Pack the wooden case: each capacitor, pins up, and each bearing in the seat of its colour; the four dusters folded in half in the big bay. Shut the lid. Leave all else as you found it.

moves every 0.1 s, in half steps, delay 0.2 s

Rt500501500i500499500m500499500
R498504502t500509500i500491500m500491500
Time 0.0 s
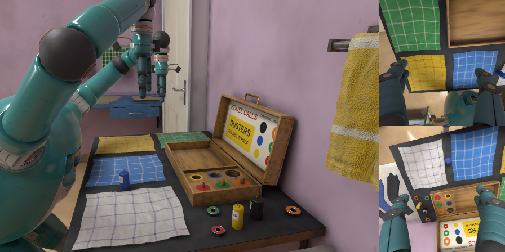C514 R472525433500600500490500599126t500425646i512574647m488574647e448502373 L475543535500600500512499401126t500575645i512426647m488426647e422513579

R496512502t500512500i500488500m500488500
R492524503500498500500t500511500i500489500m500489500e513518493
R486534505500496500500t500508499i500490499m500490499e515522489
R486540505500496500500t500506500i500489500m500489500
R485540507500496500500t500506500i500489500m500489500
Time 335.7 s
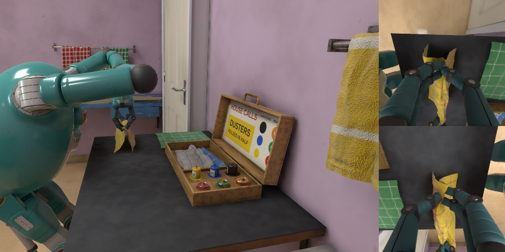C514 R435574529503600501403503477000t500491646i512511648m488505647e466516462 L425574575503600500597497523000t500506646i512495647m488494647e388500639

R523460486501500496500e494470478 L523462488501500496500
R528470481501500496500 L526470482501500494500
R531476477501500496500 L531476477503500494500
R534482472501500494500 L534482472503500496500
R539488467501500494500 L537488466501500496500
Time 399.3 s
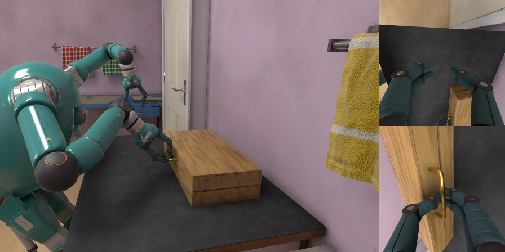C514 R486588470568572517430570484000t500496644i512503645m488503644e426568392 L442560572520598505595479522030t500524645i512477646m488477646e393496634

hold
Rt500507497i500495498m500496499
R498504500t500489502i500505499m500506500
Ri500505500
Rt500489502i500506500m500506500
Rt500497501i500508501m500507501
Rt500501500i500508501m500508501
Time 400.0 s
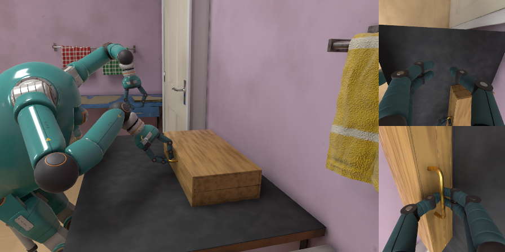C514 R486589470567572517430569484002t500488645i512507644m488508644e426569392 L441560572520598505595479522030t500524645i512477646m488477646e393496634

Rt500503500i500508501m500508501
Rt500504500i500509501m500508501
R500500500t500501500i500509501m500509501
Rt500499500i500509501m500509501
Ri500509501m500509501
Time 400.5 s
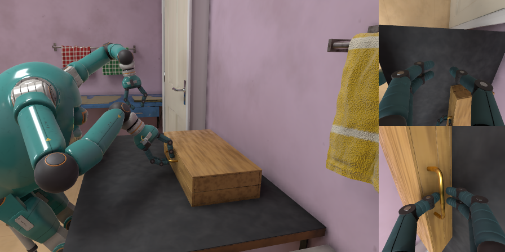C514 R486589470567572516430569484012t500490645i512518646m488518646e426569392 L442560572520598505595479522030t500524645i512477646m488477646e393496634

Ri500509500m500509500
Rt500499500i500508500m500508500
hold
hold
Rm500501500
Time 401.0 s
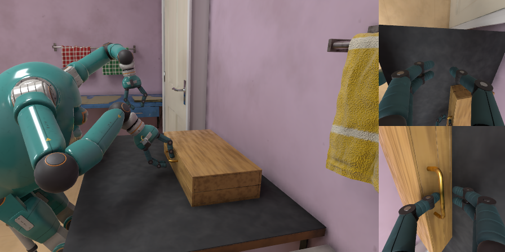C514 R486589470567572516430569484026t500488645i512531646m488531647e426568392 L442560572520598505595479522030t500524645i512477646m488477646e393496634

R500502500
hold
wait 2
R500494500500500502500
R500490500499500504500
R500484498497500507500
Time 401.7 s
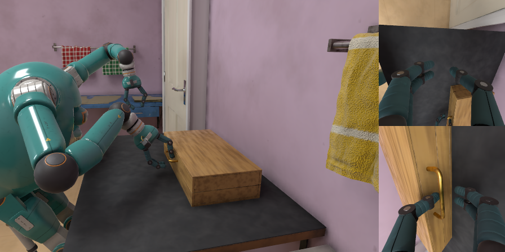C514 R486590470567572516429569484028t500488645i512532646m488533647e427568392 L442560572520598505595479522030t500524645i512477646m488477646e393496634

R500480498496500509500
R498476500498500512500
R498476500498500512500
R498476500498500512500
R496476499498500512500e522488512
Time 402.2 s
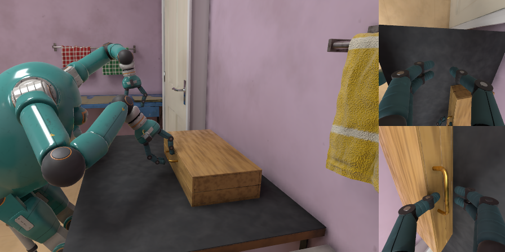C514 R485584470561578515424563482028t500488645i512532646m488533647e432564394 L442560572520598505595479522030t500524645i512477646m488477646e393496634

R496476499496500511500e522490512
R496478499496500509500e520484512
R496476499498500510500e517474507
R496478499498500512500e516470501
R496480499498500510500e514468501
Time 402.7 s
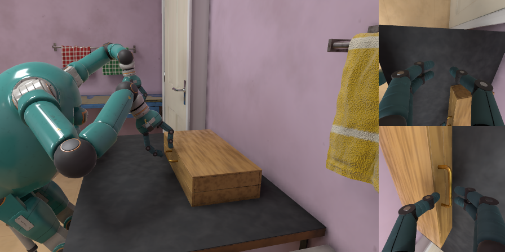C514 R484578469553584513418554481028t500488645i512532646m488533647e437559396 L442560572520598505595479522030t500524645i512477646m488477646e393496634

R496484499499500508500e512470502
R498488500499500506500e507472497
R500492500499500504500e504478499
Re502486498
hold
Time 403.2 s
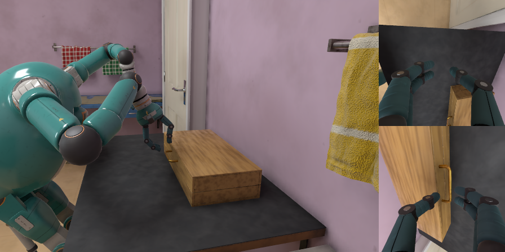C514 R483574469546588511414547480028t500488645i512532646m488533647e440551396 L442560572520598505595479522030t500524645i512477646m488477646e393496634

hold
R500498500
Rt500487500i500494500m500494500 Lt500504500i500495500m500496500
R497496495500500502500t500477500i500502500m500502500 Lt500513500i500487500m500487500
R494494489499500504500t500471500i500512500m500511500e490476486 Lt500521500i500479500m500479500
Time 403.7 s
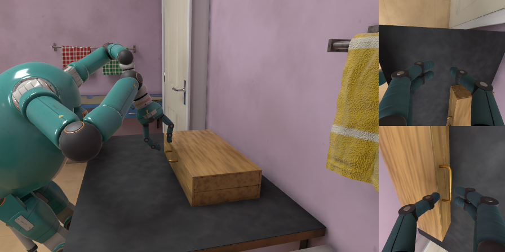C514 R483573469546588511414547480028t500487645i512532646m488532647e440551396 L442560572520598505595479522030t500524645i512477646m488477646e393496634

R489490482499500506500t500474500i500518500m500518500e484458479 Lt500521500i500479500m500479500
R486484477499500506500e480460476
R484484475499500508500
R484484475499500508500
R487484473499500508500
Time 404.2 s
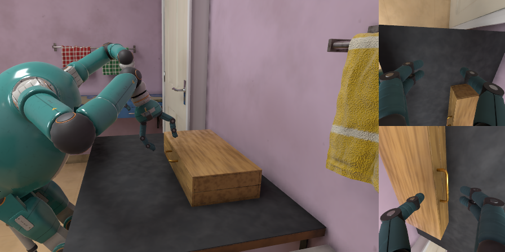C514 R481571465542590510412543480076t500453646i512546647m488546647e436543391 L441560572520598505595479522077t500548646i512454647m488454647e393496634

R487484473499500508500
R484484475497500507500
R484482475497500507500
R484484475499500508500
R484484475499500508500
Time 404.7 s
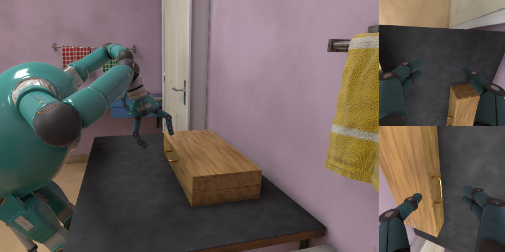C514 R476566458535593508409536479079t500451646i512548646m488548647e431537387 L442560572520598505595479522080t500549646i512452647m488453647e393496634

R484484475499500508500e474470485
R487484473499500508500e469458482
R486484475499500508500e470468486
R484484475499500508500
R486488477499500508500
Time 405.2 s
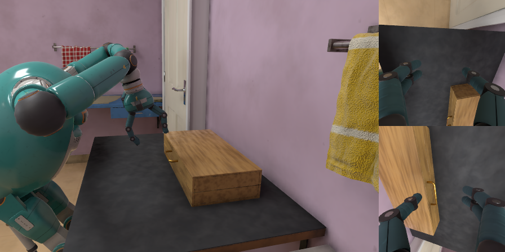C514 R472562451528596507407529478079t500451646i512548646m488548647e423529383 L442559572520598505595479522080t500549646i512452647m488453647e393495634

R489486482
R492492486497500504500
R496494491e494488499
Re493488497
hold
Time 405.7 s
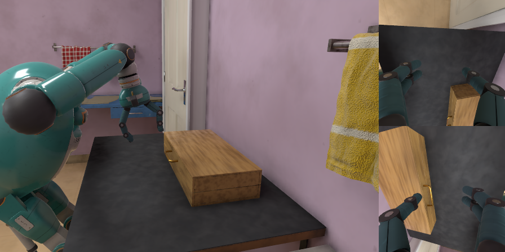C514 R469559446524597506406524478079t500451646i512548646m488548647e421529382 L442560572520598505595479522080t500549646i512452647m488453647e393496634

hold
hold
hold
hold
hold
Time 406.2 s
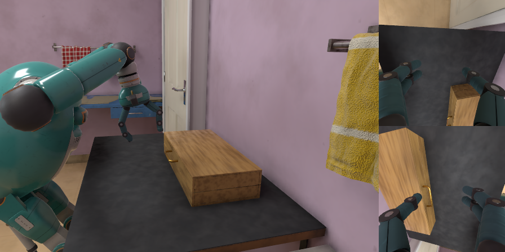C514 R469558446524597506406524478079t500451646i512548646m488548647e421528382 L442560572520598505595479522080t500549646i512452647m488453647e393495634

hold
hold
hold
hold
hold
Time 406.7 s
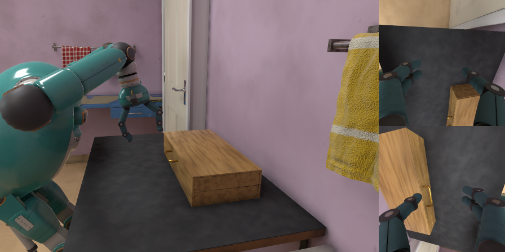C514 R469558446524597506406524478079t500451646i512548646m488548647e421528382 L442560572520598505595479522080t500549646i512452647m488453647e393495634

done
